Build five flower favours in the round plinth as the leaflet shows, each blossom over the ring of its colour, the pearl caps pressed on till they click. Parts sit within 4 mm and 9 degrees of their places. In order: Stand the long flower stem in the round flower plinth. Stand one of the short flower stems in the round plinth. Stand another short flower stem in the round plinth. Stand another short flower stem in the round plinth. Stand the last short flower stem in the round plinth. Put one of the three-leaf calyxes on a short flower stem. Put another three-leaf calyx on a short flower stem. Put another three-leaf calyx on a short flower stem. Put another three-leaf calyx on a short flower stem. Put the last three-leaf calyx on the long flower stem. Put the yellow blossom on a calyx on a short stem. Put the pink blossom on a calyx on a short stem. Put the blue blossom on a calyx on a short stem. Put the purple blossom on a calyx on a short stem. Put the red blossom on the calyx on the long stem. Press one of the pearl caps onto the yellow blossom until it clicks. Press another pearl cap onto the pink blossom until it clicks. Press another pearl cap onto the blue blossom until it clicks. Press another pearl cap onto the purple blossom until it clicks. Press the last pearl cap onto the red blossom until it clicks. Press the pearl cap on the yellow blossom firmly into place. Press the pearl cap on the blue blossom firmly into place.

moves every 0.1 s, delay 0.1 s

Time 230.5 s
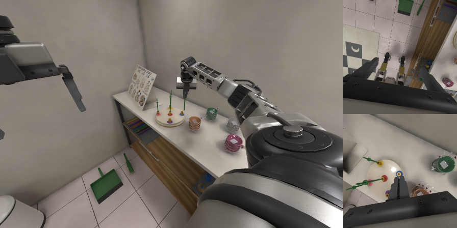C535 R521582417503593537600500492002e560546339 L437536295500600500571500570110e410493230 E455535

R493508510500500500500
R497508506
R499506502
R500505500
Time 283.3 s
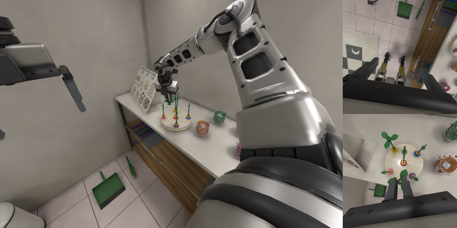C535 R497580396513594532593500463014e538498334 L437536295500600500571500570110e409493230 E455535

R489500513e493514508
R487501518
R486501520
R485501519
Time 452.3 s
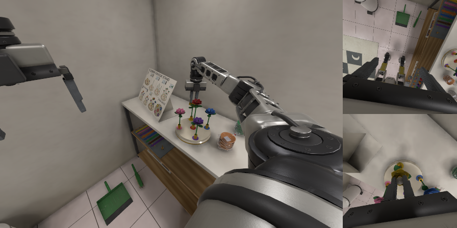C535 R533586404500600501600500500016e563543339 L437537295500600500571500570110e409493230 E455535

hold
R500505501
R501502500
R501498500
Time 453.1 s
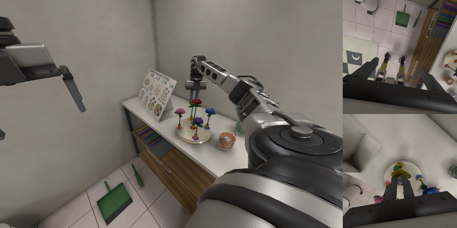C535 R533584403500600500600500501016e562542338 L437537295500600500571500570110e409493230 E455535

R500499500
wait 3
R499502500499500501500
R499504500498500502500
R499504500
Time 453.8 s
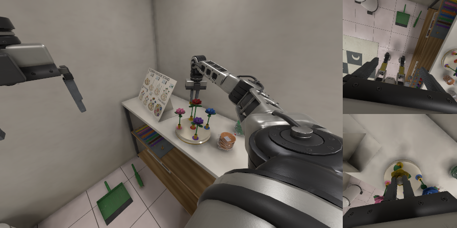C535 R533584403499600499600501500016e562542339 L437537295500600500571500570110e409493230 E455535

hold
hold
R499501499500500501518
hold
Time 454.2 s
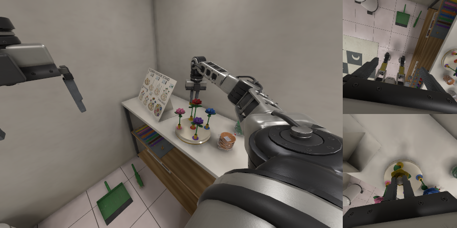C535 R533585403499600499600501500016e562543338 L437537295500600500571500570110e409493230 E455535

R500500500
hold
R500498500
R500491500
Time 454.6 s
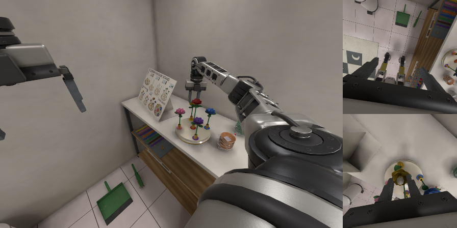C535 R533585403498600499600502500034e562543338 L437537295500600500571500570110e409493230 E455535

R500481499
R501470492500499500500
R501463484500498499500
R502463478500497499500
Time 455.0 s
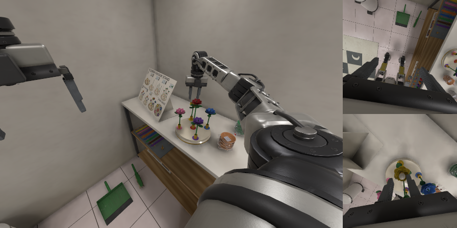C535 R533575401498600499600502502034e564539338 L437537295500600500571500570110e410493230 E455535

R502466476500497500500
R502474480500498500500
R501484486500498500500e509493497
R500493493e505494499
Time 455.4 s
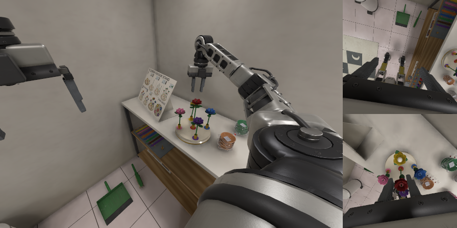C535 R534562392499600500600501505034e570536336 L437537295500600500571500570110e409493230 E455535

R500498498
hold
hold
B499500500
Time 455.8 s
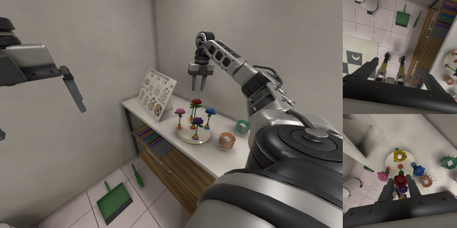C535 R534561391499600500600501506034e570536335 L437537295500600500571500570110e409493230 E455535

B496500500
B490500500
B482500500
B475500500
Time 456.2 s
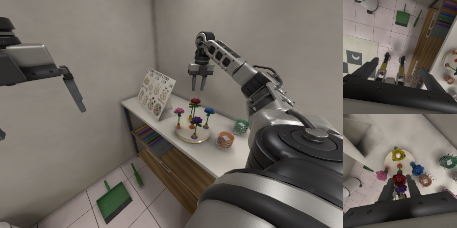C535 R534561390499600499600501506034e570536335 L437537295500600500571500570110e410493229 E455535

B468500500
B462500500
B456500501
B450500501
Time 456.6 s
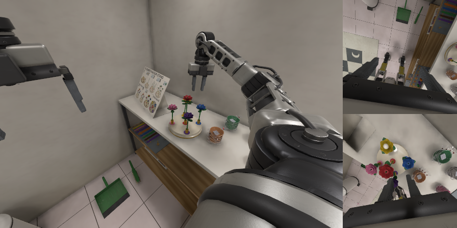C535 R534561391499600499600501506034e570536335 L437537295500600500571500570110e410493229 E455535

B445500500
B441500500
B438500500
B434500501
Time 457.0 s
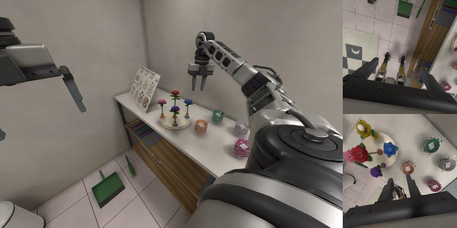C535 R534561391499600499600501506034e570536335 L437537295500600500571500570110e409493229 E455535

B432500501
B431500500
B430500500
B429500501
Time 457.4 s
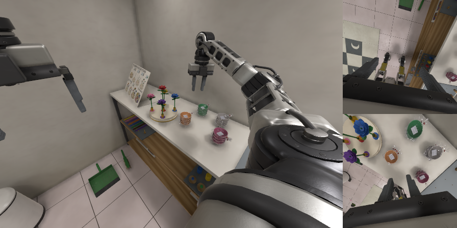C535 R534561391499600499600501506034e570536335 L437537295500600500571500570110e410493229 E455535

B430500501
B432500500
B434500500
B437500500
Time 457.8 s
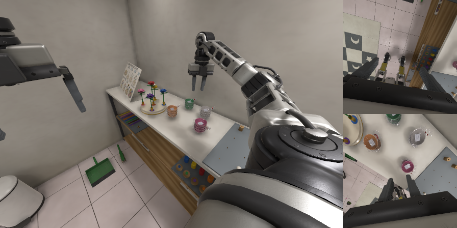C535 R534561391499600499600501506034e570536335 L437537295500600500571500570110e409493230 E455535

B441500501
B445500501
B450500500
B455500500
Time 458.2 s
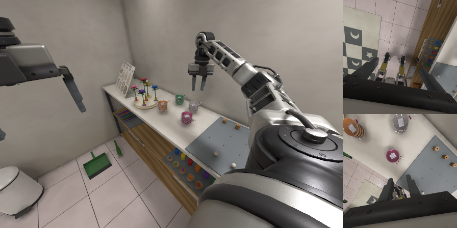C535 R534561391499600500600501506034e570536336 L437537295500600500571500570110e409493230 E455535

B461500500
B467500500
B474500500
B482500500
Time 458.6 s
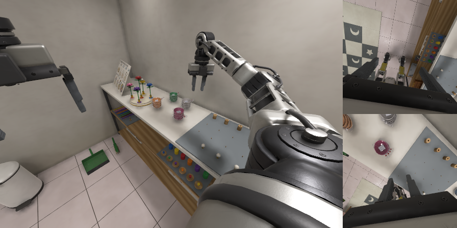C535 R534561391499600500600501506034e570536336 L437537295500600500571500570110e409493230 E455535

B489500500
hold
hold
hold
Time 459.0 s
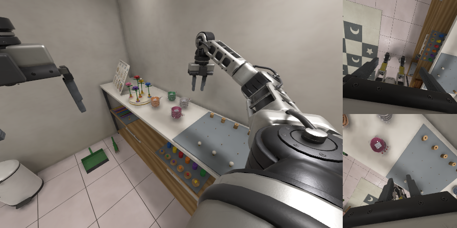C535 R534561391499600500600501506034e570536335 L437537295500600500571500570110e409493230 E455535

hold
hold
R501507493
R502516485500499500500
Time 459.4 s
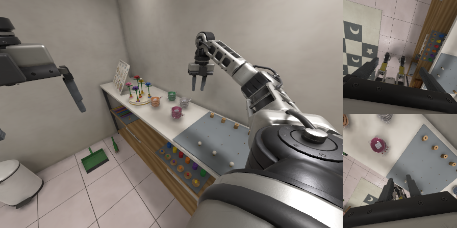C535 R534562389499600500600501506034e572536335 L437537295500600500571500570110e410493230 E455535

R503524476500497500500
R504530469500497500500
R505534466500497500500
R504536465500497500500
